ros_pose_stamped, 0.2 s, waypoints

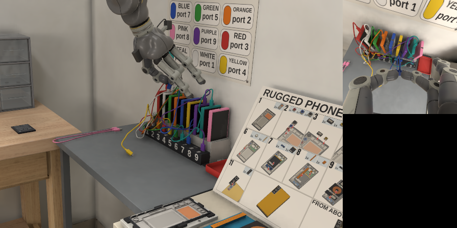R 657 -192 237, 51 -17 -85, -17 -98 9, 4, tips 0 -15 158, 30 93 177, 0 12 160, -30 92 177. Base. Camera -263 -810 473, 80 53 -29, 56 -83 4
pose: {position: {x: 0.6569, y: -0.1924, z: 0.2373}, orientation: {x: 0.958, y: -0.069, z: 0.270, w: 0.067}}
gripper: {position: 0.0042}
thumb: {thumb_x: 0.0000, thumb_y: -0.0153, thumb_z: 0.1584}
index: {index_x: 0.0303, index_y: 0.0929, index_z: 0.1770}
middle: {middle_x: 0.0000, middle_y: 0.0122, middle_z: 0.1604}
ring: {ring_x: -0.0303, ring_y: 0.0917, ring_z: 0.1774}
base: {forward: 0.0000, left: 0.0000, turn_left: 0.000}

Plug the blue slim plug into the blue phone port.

pose: {position: {x: 0.6757, y: -0.1909, z: 0.2458}, orientation: {x: 0.944, y: -0.080, z: 0.311, w: 0.073}}
gripper: {position: 0.0000}
thumb: {thumb_x: 0.0000, thumb_y: -0.0052, thumb_z: 0.1524}
index: {index_x: 0.0303, index_y: 0.0925, index_z: 0.1781}
middle: {middle_x: 0.0000, middle_y: -0.0028, middle_z: 0.1514}
ring: {ring_x: -0.0303, ring_y: 0.0925, ring_z: 0.1779}
base: {forward: 0.0000, left: 0.0000, turn_left: 0.001}
